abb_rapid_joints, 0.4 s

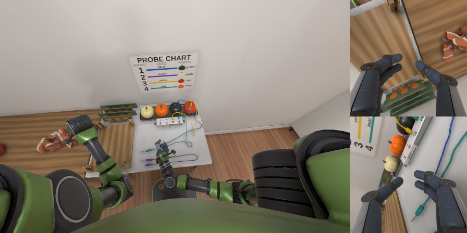R joints -73 -20 100 67 54 85, 378 57 953, 91 7 -41, -32 -51 -80, 22, tips 0 -20 145, 12 19 147, -12 19 146. L joints 28 2 125 150 84 25, 420 492 1044, 0 20 -98, 45 88 18, 26, tips 0 22 145, 12 -21 147, -12 -21 147. Torso joints 709. Base. Camera 101 -6 1701, 54 -5 -84, -10 -100 0
T_ROB_R: MoveAbsJ [-72.5,-20.1,99.7,67.2,54.0,85.5], vmax, fine, tool0;
T_ROB_R: g_MoveTo 21.5;
T_ROB_R: Set_thumb [0.0,-19.5,145.3];
T_ROB_R: Set_index [11.5,19.0,146.5];
T_ROB_R: Set_middle [-11.5,19.2,146.2];
T_ROB_L: MoveAbsJ [28.1,1.9,124.6,149.9,84.3,24.6], vmax, fine, tool0;
T_ROB_L: g_MoveTo 25.6;
T_ROB_L: Set_thumb [0.0,22.1,145.3];
T_ROB_L: Set_index [11.5,-20.6,146.8];
T_ROB_L: Set_middle [-11.5,-20.6,146.8];
Set_torso [709.2];
Set_base [0.0,0.0,0.0];

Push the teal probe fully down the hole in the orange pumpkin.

T_ROB_R: MoveAbsJ [-72.4,-8.6,105.5,110.0,66.6,69.5], vmax, fine, tool0;
T_ROB_R: g_MoveTo 21.4;
T_ROB_R: Set_thumb [0.0,-19.8,145.4];
T_ROB_R: Set_index [11.5,19.3,146.5];
T_ROB_R: Set_middle [-11.5,19.5,146.5];
T_ROB_L: Set_thumb [0.0,21.6,146.1];
T_ROB_L: Set_index [11.5,-20.9,146.9];
T_ROB_L: Set_middle [-11.5,-20.9,146.9];
Set_base [0.0,0.1,0.0];
